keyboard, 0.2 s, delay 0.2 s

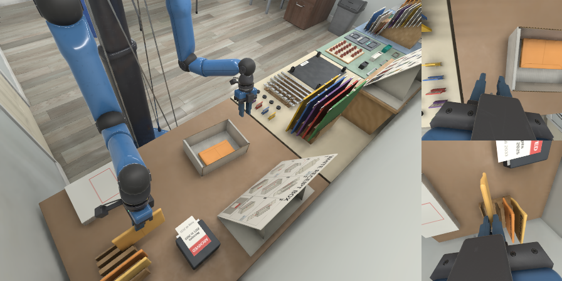R -173 720 191, -11 97 -21, 62 -10 -78, 8. L 221 782 737, 13 95 -28, -90 0 -43, 28. Base. Camera 914, 6 81 58, 100 -7 0

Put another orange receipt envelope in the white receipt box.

R> d24 w38 k2 e1 l1 x8
